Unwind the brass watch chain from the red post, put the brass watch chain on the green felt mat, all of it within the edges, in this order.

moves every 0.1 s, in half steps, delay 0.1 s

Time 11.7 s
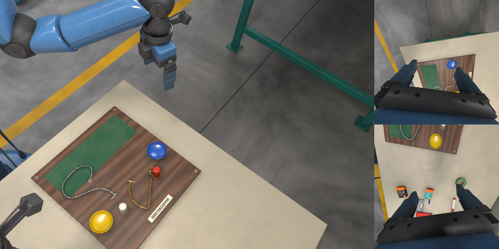C558 R445657271504600502595497469094e368620290 L498664392503600500555498416094e420631386

hold
B495498500
B483493500
B470486500
B461482500
B458482500
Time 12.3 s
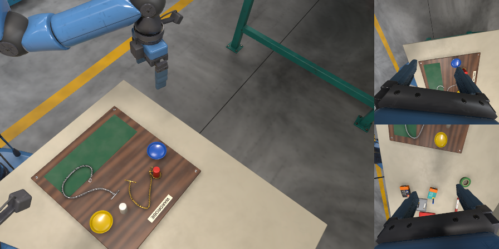C558 R437658273503600503595498469094e361620292 L490665394502600500555498416094e413631388

B464484500
B477489500
L514508495
hold
R520510494
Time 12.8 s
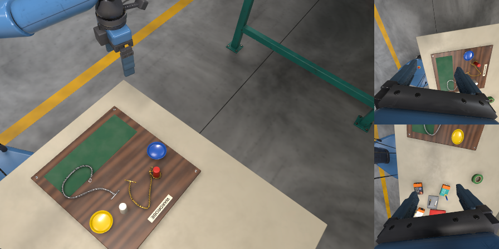C558 R420656279505600502595496469094e345620298 L472663400504600499555497416094e396631393

hold
hold
hold
hold
hold
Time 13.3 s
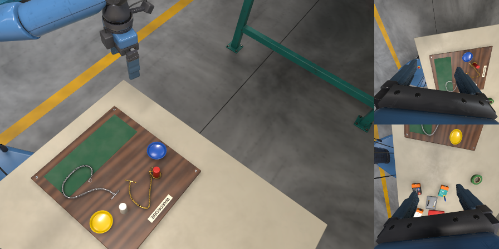C558 R421657278504600502595496469094e346620297 L474663400504600499555498416094e397631393

hold
hold
L503502491502504499460 B500500500
L499500481501508494460
L499504462502512492460
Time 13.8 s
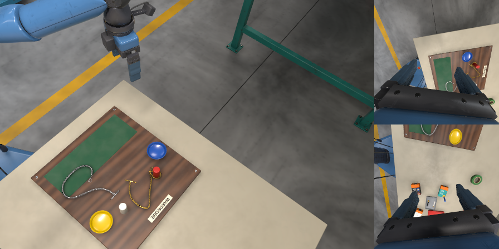C558 R423658278504600502595497469094e345620297 L475664398504600500553498415094e397631393

L505510443502518489500
L512518429503524486460
L515526419504526485468
L516532417504528485500
L513536416503528483500
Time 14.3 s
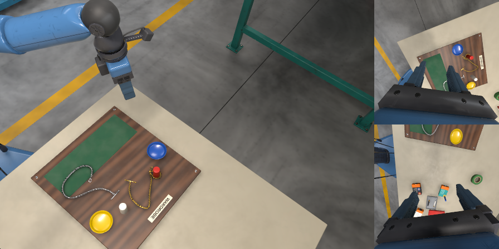C558 R422657278504600502595497469094e345620297 L478669380516599501534496406045e392632389

L511540417503528483500
L510544418503528483500
L510550418502528484500
L511558417502526484500
L513562419503526483500
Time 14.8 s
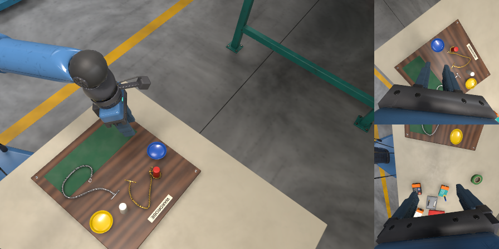C558 R422657278504600502595497469094e345620297 L481682357531595499507496400032e388633384

L510564423503526483500
L509560431503524486500
L508550444502520489500
L506534462500512493500
L501522477499508496500
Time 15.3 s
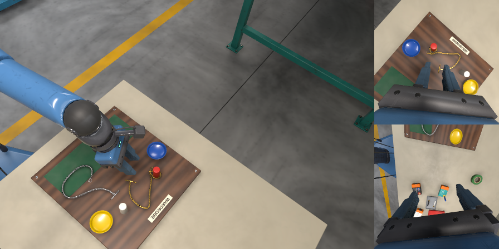C558 R422657278504600502595497469094e345620297 L484698338541591494485500401032e390632380

L500510490
L501502497
hold
hold
L504512499
L508526497499500498500
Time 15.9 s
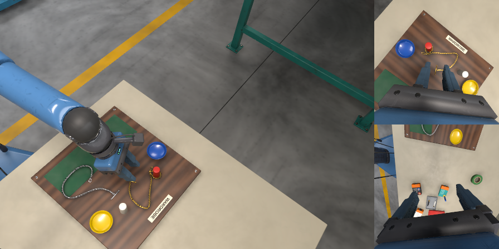C558 R422657278504600502595497469094e345620297 L484700335543590493483500401032e391632379

L508540494
L508550494
L508546494
L503534498
L501522497
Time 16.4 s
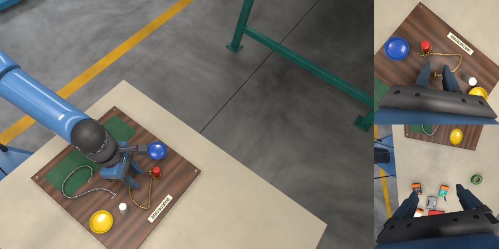C558 R422657278504600502595497469094e345620297 L486711334543590492483500401032e396630376

L500514500
L498506501
hold
hold
L498502501500500500468
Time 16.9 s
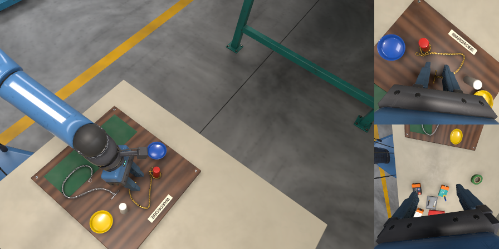C558 R422657278504600502595497469094e345620297 L486714334543590492483500401032e398629375

hold
hold
hold
hold
hold
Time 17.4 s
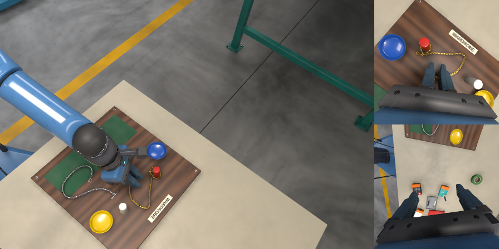C558 R422657278504600502595497469094e345620297 L486714334544590493483500401008e397629375

hold
hold
L501496502
L501488502
L501468504500498500500
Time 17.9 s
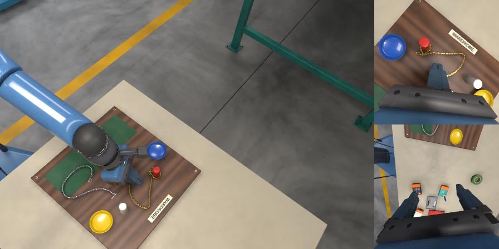C558 R422657278504600502595497469094e345620297 L486714334543590492483500401001e397629375

L498452511
L497436521500496500500
L499424530499494498500
L505418540501492497500
L512416545502490499500
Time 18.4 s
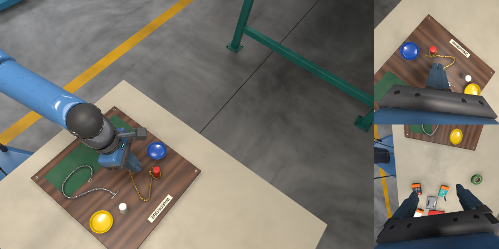C558 R422657278504600502595497469094e345620297 L486697340544589494487500401001e391632379

L521418546501490497500
L530424545501490497500
L541432540501488497500
L553440532501490497500
L562452521501492497500
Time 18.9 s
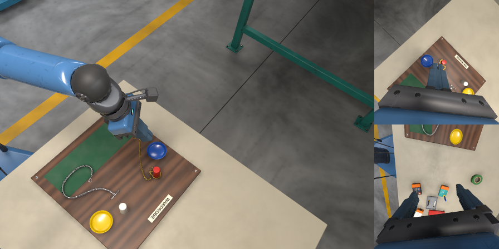C558 R422657278504600502595497469094e345620297 L494676352547588498497500400001e391632382

L568464507501494497500
L569472487
L562478467
L548480450
L532478437
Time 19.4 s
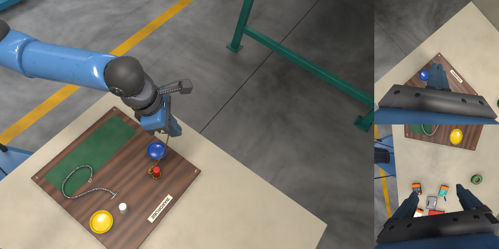C558 R422657278504600502595497469094e345620297 L512668349548588500500500400001e408625377

L509478431501498497500
L486478430501496497500
L466478439499494498500
L449480453499492498500
L435482472499492498500
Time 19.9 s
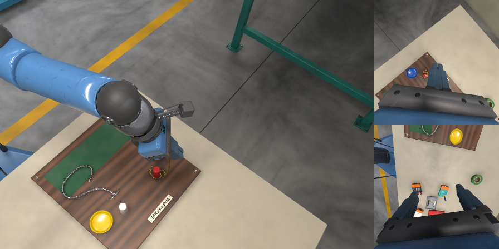C558 R422657278504600502595497469094e345620297 L510662331549587502504500400001e412621368

L429480492499492498500
L431480516501490497500
L437478536502490499500
L449474549500492500500
L463466559501492497500
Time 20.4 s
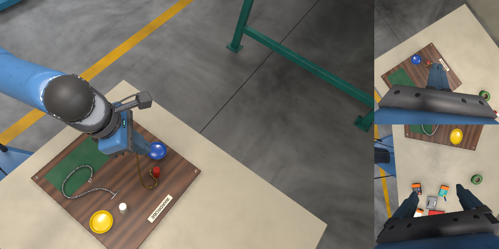C558 R422657278504600502595497469094e345620297 L492656333551586506512500401001e399628371

L474456561502492496500
L482446558502494496500
L482438556501494494500
L478436556501492494500
L474440558502494496500
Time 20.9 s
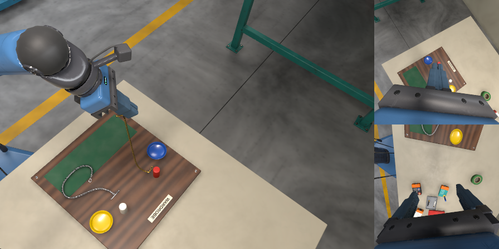C558 R422657278504600502595497469094e345620297 L485642349554583510519499402001e392631377

L469448562502496496500
L466458564502496496500
L466470564502496496500
L468480563
L470488559502498499500
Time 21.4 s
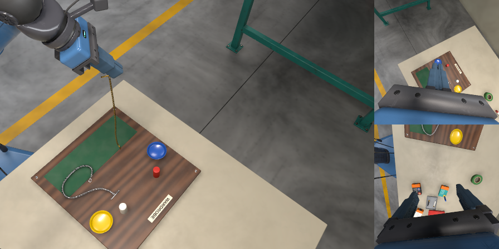C558 R422657278504600502595497469094e345620297 L476630366557581513523500403001e387633383

L473496550
L480500538500498500500
L486500526
L491500516
hold
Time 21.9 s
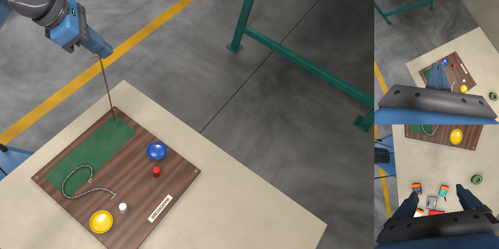C558 R422657278504600502595497469094e345620297 L470629377557581514524499403001e380635387

hold
hold
hold
hold
hold
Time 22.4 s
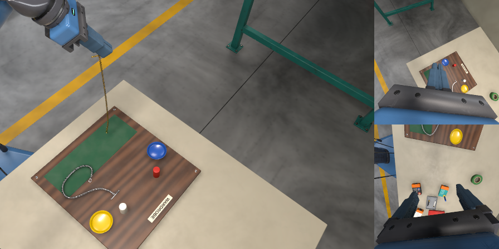C558 R422657278504600502595497469094e345620297 L470629377557581514524500403001e379635387

hold
hold
hold
hold
hold
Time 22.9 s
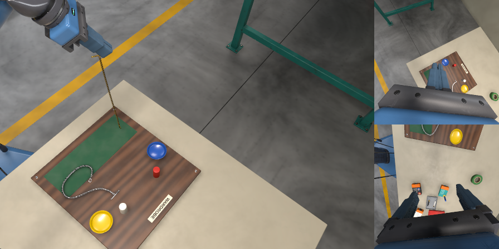C558 R422657278504600502595497469094e345620297 L470629377557581514524500403001e379635387

hold
hold
hold
hold
hold
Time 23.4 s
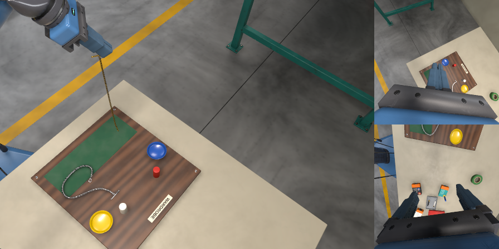C558 R422657278504600502595497469094e345620297 L470629377557581514524500403001e379635387

hold
hold
hold
hold
hold
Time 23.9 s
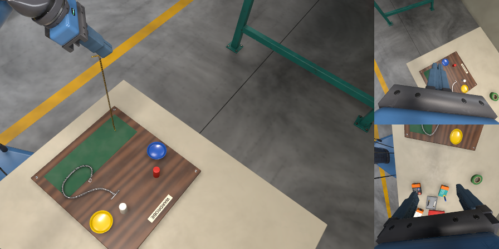C558 R422657278504600502595497469094e345620297 L470629377557581514524500403001e379635387

hold
hold
hold
hold
hold
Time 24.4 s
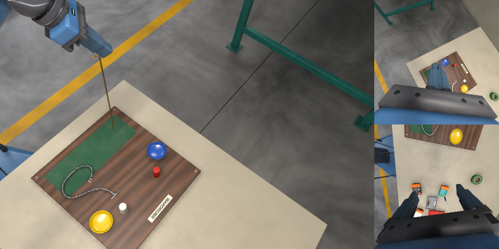C558 R422657278504600502595497469094e345620297 L470629377557581514524500403001e379635387

L501506502
L503514501
L502526496501500502500
L499536488
L496548481499500503500
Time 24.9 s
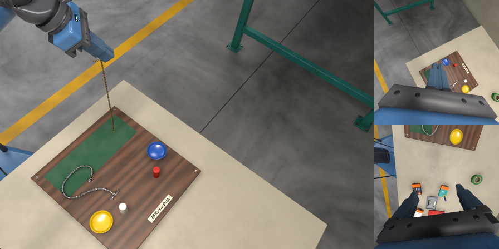C558 R422657278504600502595497469094e345620297 L470634376557581514524500403001e378635388

L494558473499502506500
L489562466499502506500
L484562462498500504500
L480560460498500504500
L479560461497500507500
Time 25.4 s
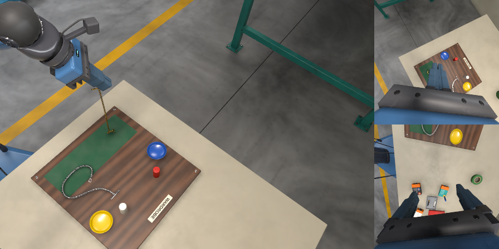C558 R422657278504600502595497469094e345620297 L468650368553584513524500403001e371635390

L477562462497500507500
L474562465499502506500
L471562469499502506500
L469560475498500504500
L468562488498500504500
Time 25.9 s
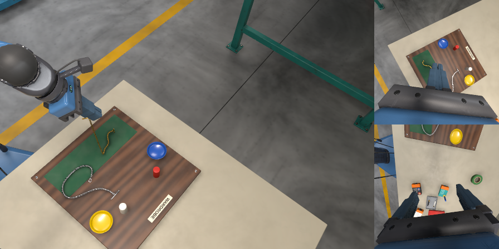C558 R422657278504600502595497469094e345620297 L461668358548587512523501403001e367635392

L471560503499502506500
L480560516499500506500
L491560526498500504500
L501562533498500504500
L512560535498500504500
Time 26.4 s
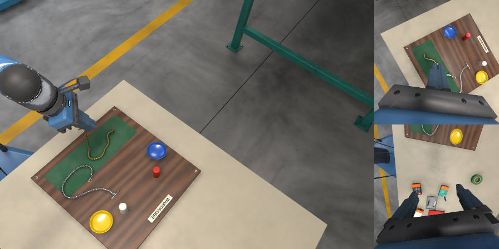C558 R422657278504600502595497469094e345620297 L455685361545589511523501403001e361635396

L520560537499502503500
L525558534499502503500
L527556532
L527554530498500501500
L525550526499500503500
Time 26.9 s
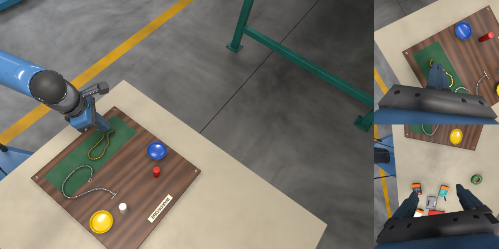C558 R422657278504600502595497469094e345620297 L461702371542590510522500402001e363635393

L523542523
L518534516
L513524513
L508516509
L505508504
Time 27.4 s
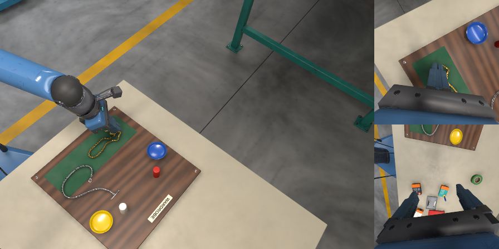C558 R422657278504600502595497469094e345620297 L467712376541591510522500402001e369635391

hold
L501500502
hold
L500500500
L499500498500500500527
hold
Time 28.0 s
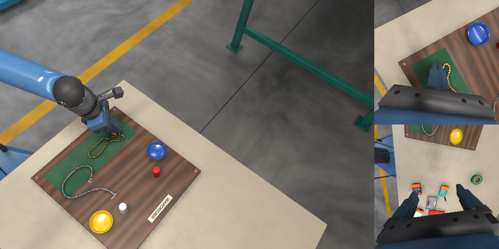C558 R422657278504600502595497469094e345620297 L468713376541591510522500402001e370635391

hold
hold
hold
hold
L498498501
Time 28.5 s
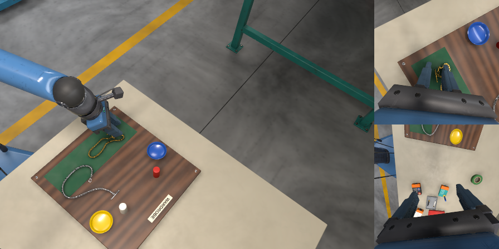C558 R422657278504600502595497469094e345620297 L468713376541591510522500402028e370635391

L498492501
L498482501
L494462502
L488442503
L481424504
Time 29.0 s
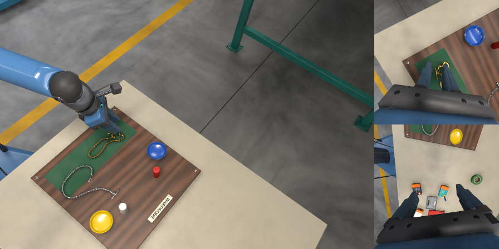C558 R422657278504600502595497469094e345620297 L466707376541591510522500402028e368635391

L472414505
L467412505
L469418504
L478438503
L487462502
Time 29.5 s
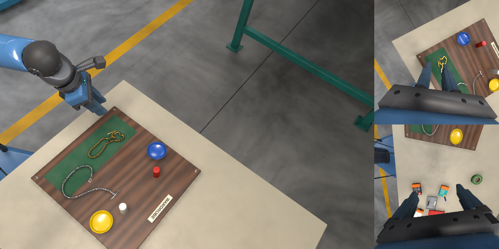C558 R422657278504600502595497469094e345620297 L459684378542590510522500403028e358635394

L496482501
hold
hold
hold
hold
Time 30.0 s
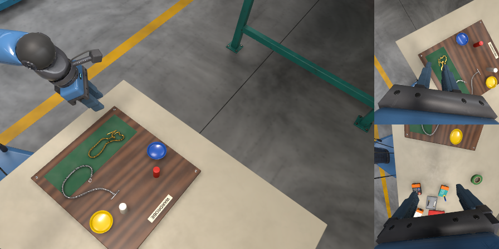C558 R422657278504600502595497469094e345620297 L458681378541591510522500403028e357634394

hold
hold
hold
hold
hold
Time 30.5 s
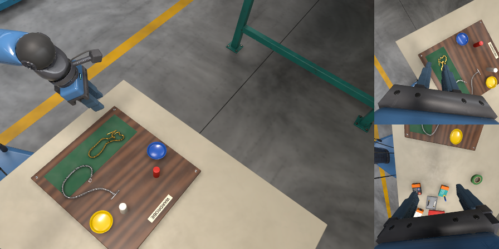C558 R422657278504600502595497469094e345620297 L458681378541591510522500403028e357635394

done
